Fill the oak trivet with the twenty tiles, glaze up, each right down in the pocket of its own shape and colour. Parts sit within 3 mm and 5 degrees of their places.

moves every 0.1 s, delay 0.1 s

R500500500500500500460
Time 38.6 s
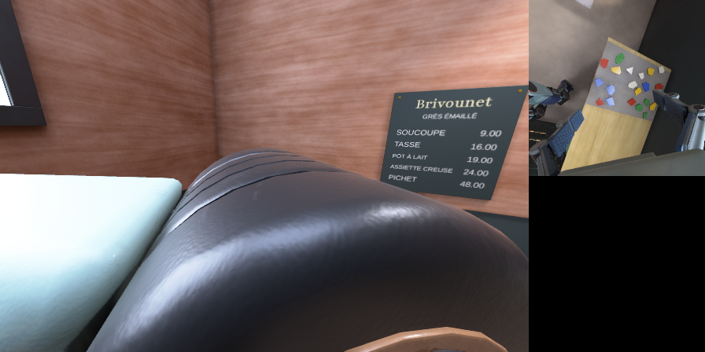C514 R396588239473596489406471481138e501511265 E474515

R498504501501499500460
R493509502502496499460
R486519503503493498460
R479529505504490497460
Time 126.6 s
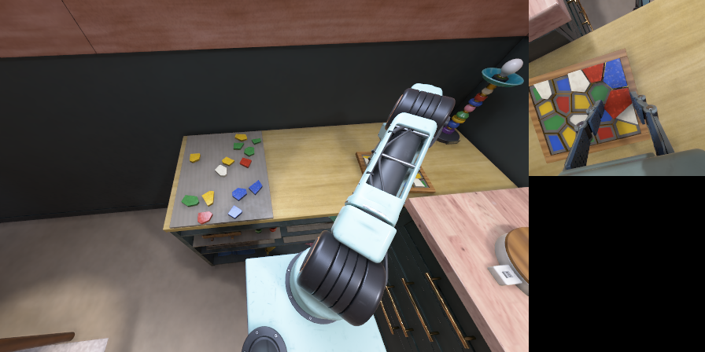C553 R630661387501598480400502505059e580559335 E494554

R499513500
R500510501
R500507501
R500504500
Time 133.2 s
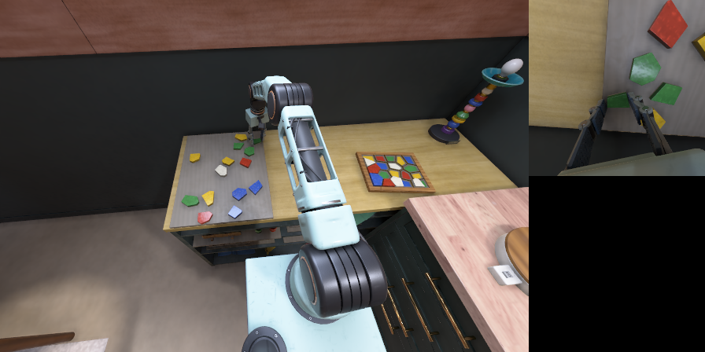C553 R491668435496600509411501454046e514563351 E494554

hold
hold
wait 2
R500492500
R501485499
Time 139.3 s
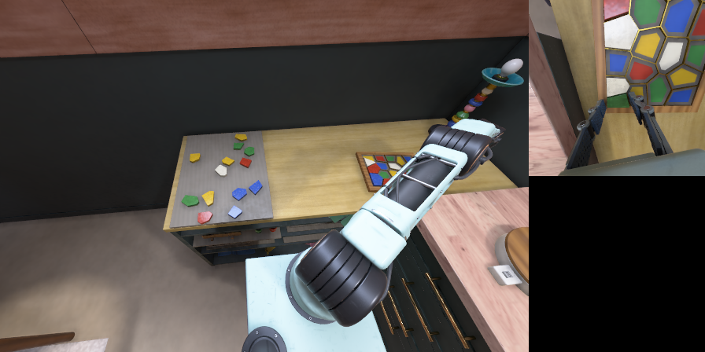C553 R679667366511599501476501597052e600571321 E494554

R499487499
R492483499500499500500
R483484498500498500500
R469486496500496500500
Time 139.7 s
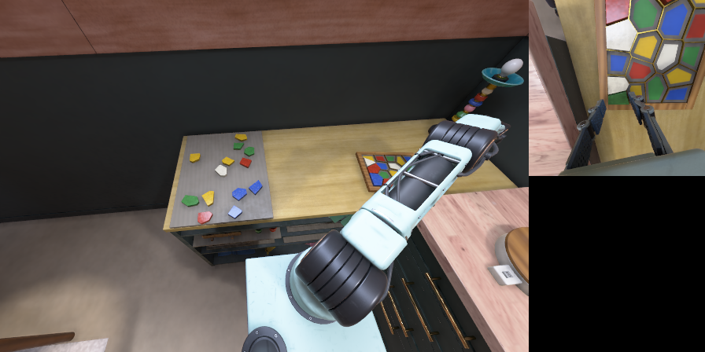C553 R677663366511599501475501597052e598566321 E494554

R457490493499495501500
R446494492499494501500
R439497490498493501500
R436499489498493502500
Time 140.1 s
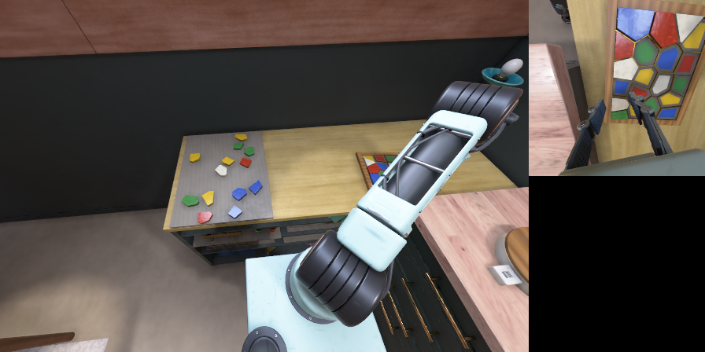C553 R660658364511599502469501595052e587545322 E494554

R438500489498493502500
R438501489498493502500
R435501489499493502500
R437501489499494502500
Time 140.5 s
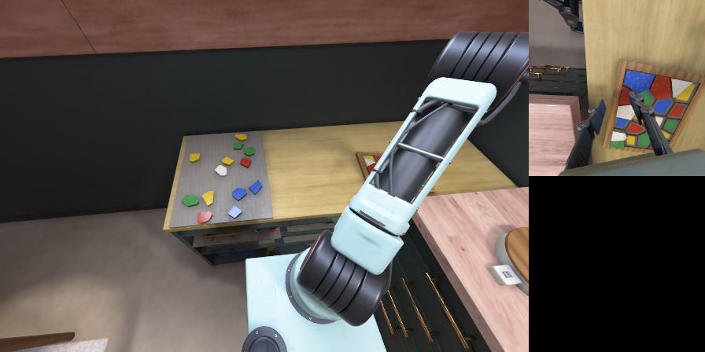C553 R633657359509600502458502591052e573529321 E494554

R438500489498494502500
R438500490498493502500
R437500490499493501500
R438501490499493501500
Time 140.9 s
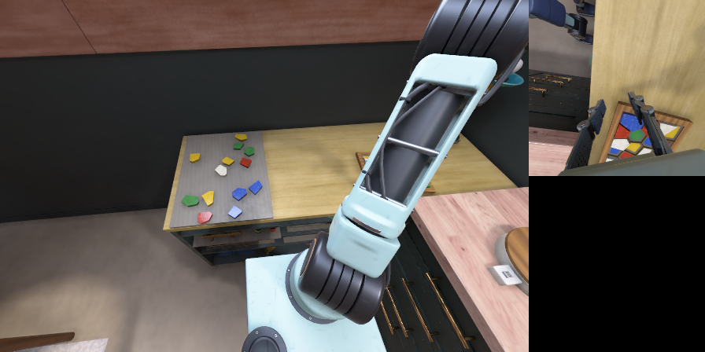C553 R605657355508600502449502586052e560518317 E494554

R438501490498493502500
R438500490498493502500
R438500490499493502500
R438500489499493502500
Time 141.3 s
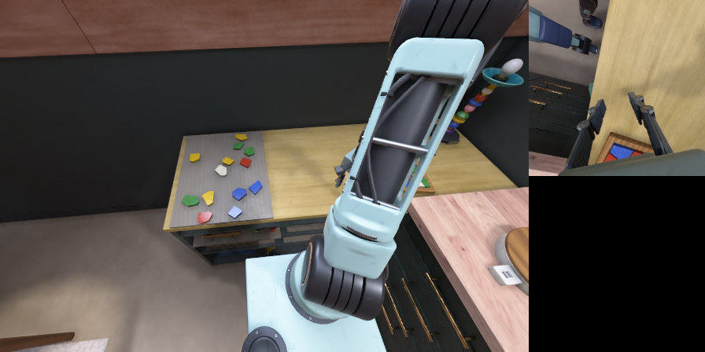C553 R578658350506600501440503580052e546512314 E494554

R438500489499493502500
R439500490499493501500
R438500490499493501500
R437500490500493502500
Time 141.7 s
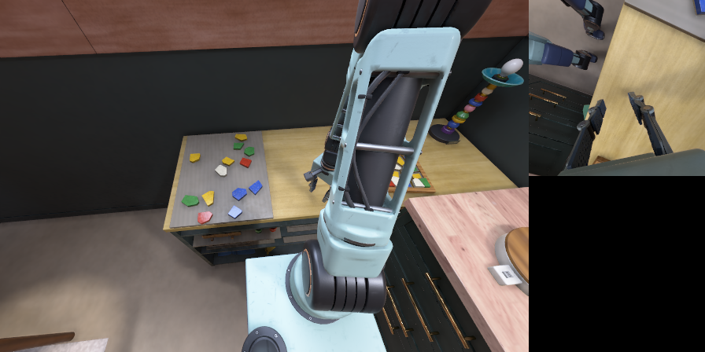C553 R551658346505600501432503573052e532508311 E494554

R438500490500493502500
R438500490499493502500
R437500490499493502500
R438499490499493502500
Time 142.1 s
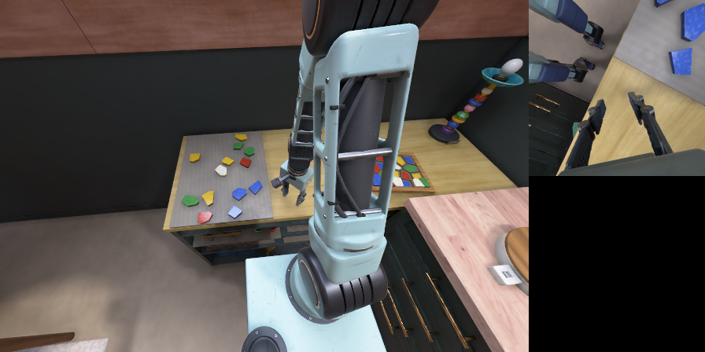C553 R524658342504600501424502566052e519507307 E494554

R438499490500493502500
R438500490500493502500
R440500490499493501500
R445501492499493501500
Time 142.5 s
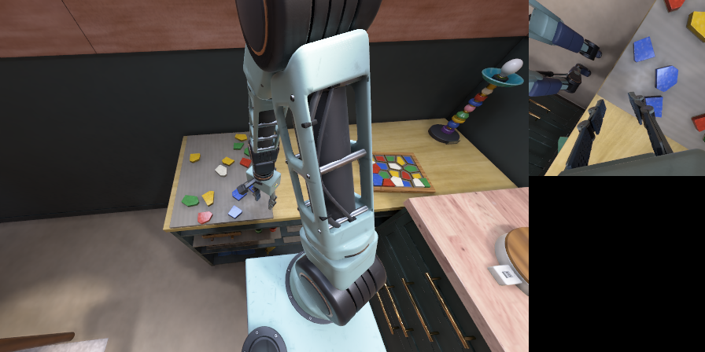C553 R497657337502600501418501557052e505507302 E494554

R451503492500494502500
R464505494500496502500
R475507496500497501500
R486509498
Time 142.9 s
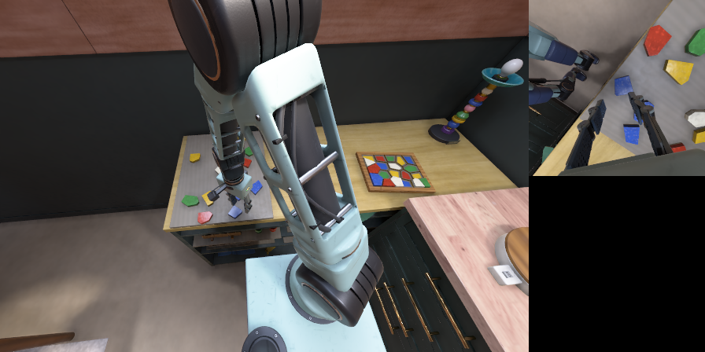C553 R476659334501600501413501550052e495510299 E494554

R492510499
R497509500
R500507501500500501500
hold
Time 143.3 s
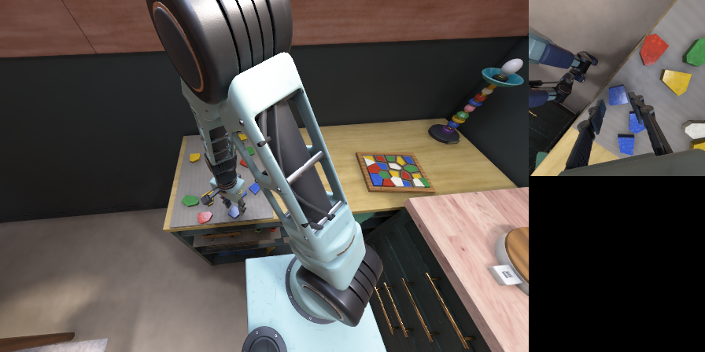C553 R471663333501600501413501549052e491513301 E494554

hold
hold
R500505500500500500505
R500510501
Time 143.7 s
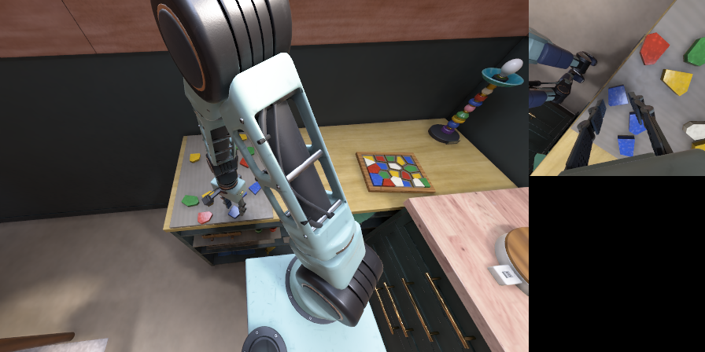C553 R472664333500600501413500549052e491513302 E494554

R500511501
R500508500
hold
hold
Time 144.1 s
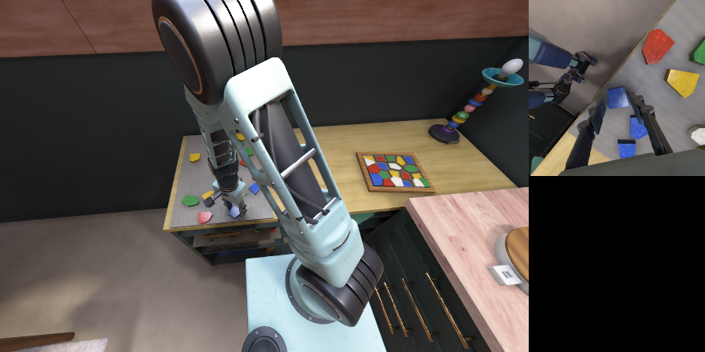C553 R472668333501600500413500549055e489516305 E494554

R500500500
hold
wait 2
R500500500500499500479
hold
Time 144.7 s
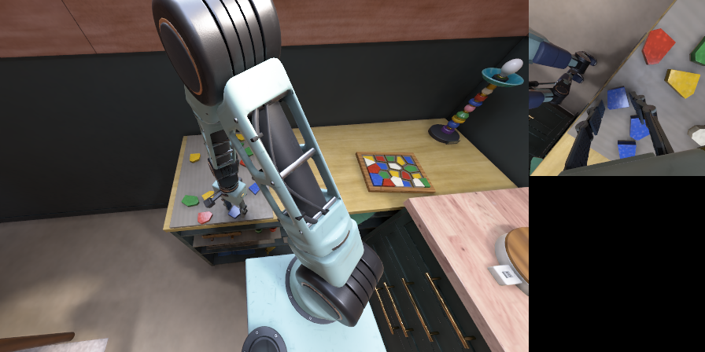C553 R472668334500600500413500549057e489516305 E494554

R500500500500500500500
hold
hold
hold
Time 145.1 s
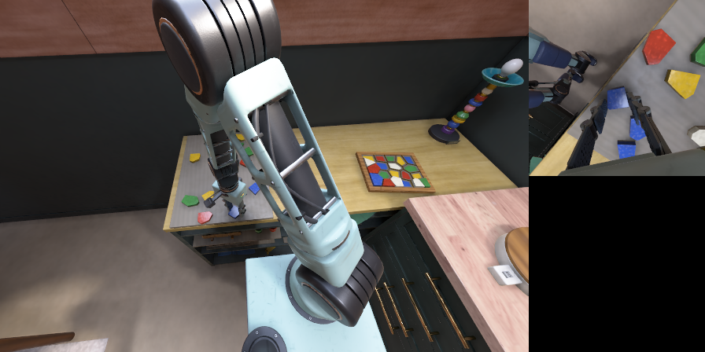C553 R472668334500600500412500548044e489516305 E494554

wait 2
R500494500
R501487500
R507483501500498500500
R517484503500495500500
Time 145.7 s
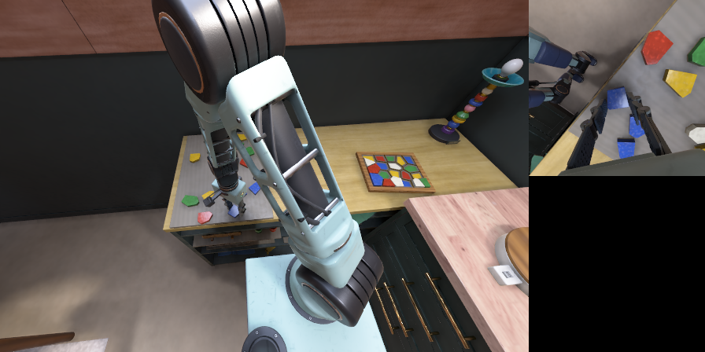C553 R472665334500600501412500548044e490514303 E494554

R530487506500491500500
R541490508500487500500
R551494510500484500500
R558497511500482499500
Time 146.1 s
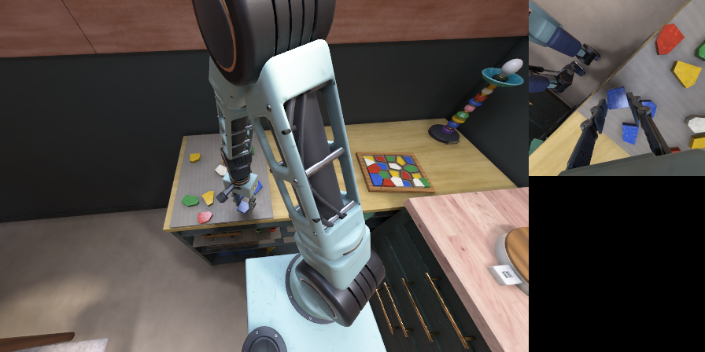C553 R484659336500600501407500536044e501509303 E494554

R560499511500482499500
R561500511500481499500
R560500512500481499500
R561500511500481499500
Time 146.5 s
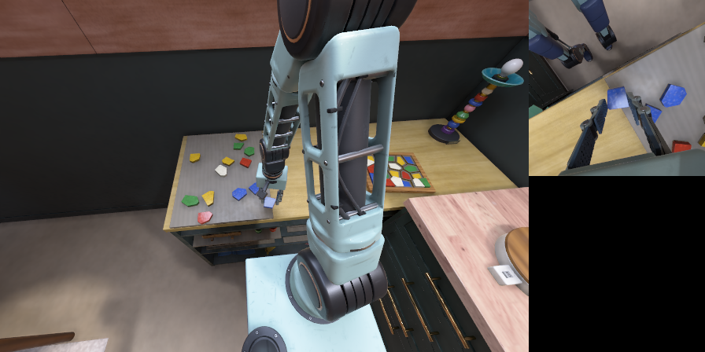C553 R509659340500600501400500510044e518507308 E494554

R561500511500481499500
R561500511500481499500
R561500512500481499500
R560500511500481500500
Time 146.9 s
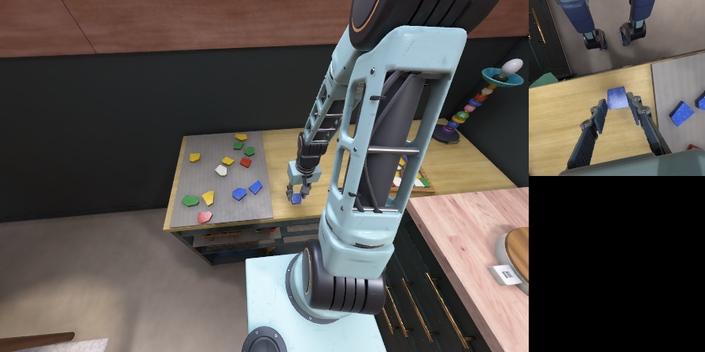C553 R536659345500600500402500481044e536508310 E494554

R560500511500481500500
R560500511500482499500
R560499511500482499500
R560499511501481499500
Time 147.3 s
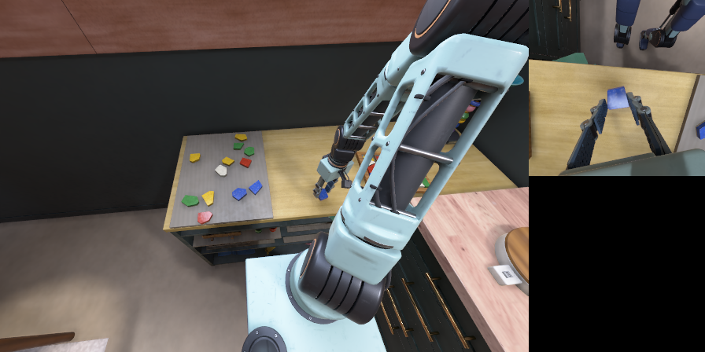C553 R562659350500600499411499454044e554511310 E494554

R560500511501481499500
R559500511500481499500
R560500512500481500500
R559500511501482500500
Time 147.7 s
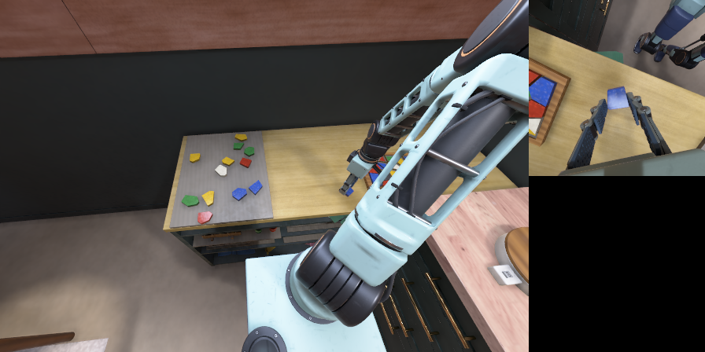C553 R588659355500600499428499430044e571517307 E494554

R560499511501481499500
R560499511501481499500
R559500512501482499500
R561500511501481499500
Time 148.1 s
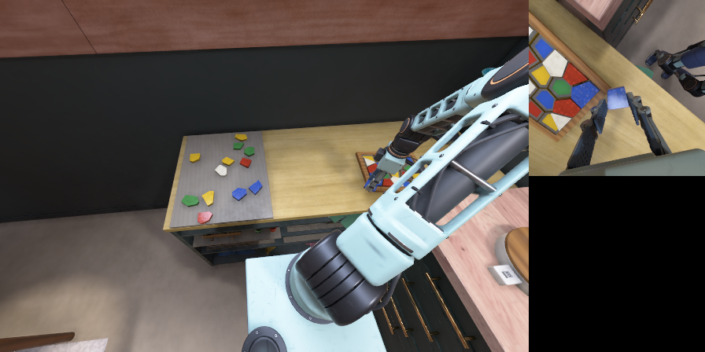C553 R614659359500600499451499413044e586526305 E494554

R559500511500481499500
R558500511500482499500
R554501511501483499500
R546501509501485499500
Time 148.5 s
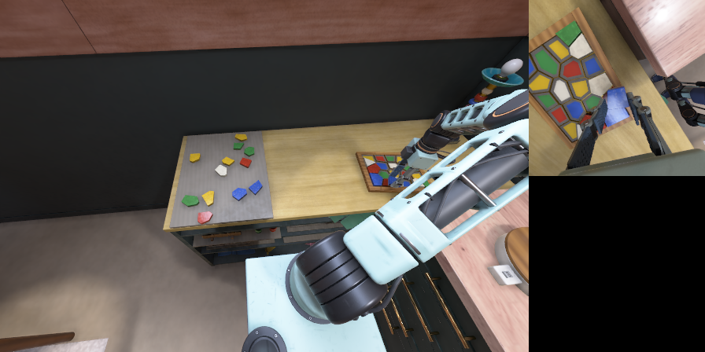C553 R641659364500600498477498403044e598541304 E494554

R536502507501489499500
R525504505501493499500
R514505503500495499500
R507505502
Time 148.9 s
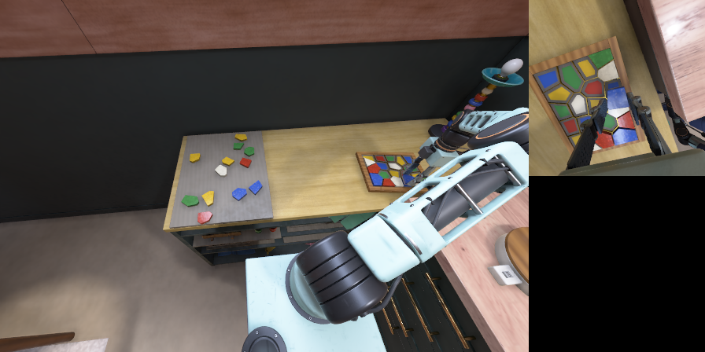C553 R656660367500600499494499400044e604554306 E494554

R503505502
R501503501
R500501500501500500500
hold
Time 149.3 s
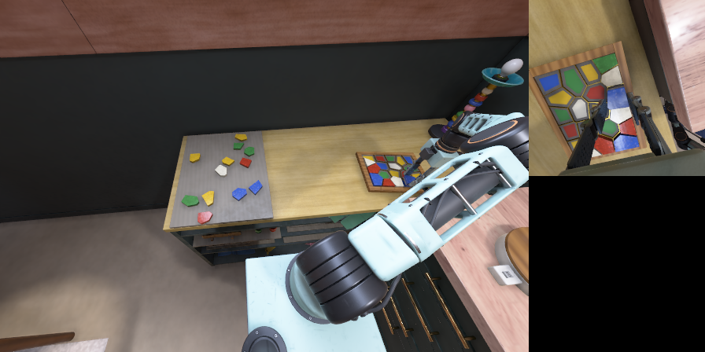C553 R659662367500600499496499400044e605557307 E494554

hold
hold
R499505501
R499509501
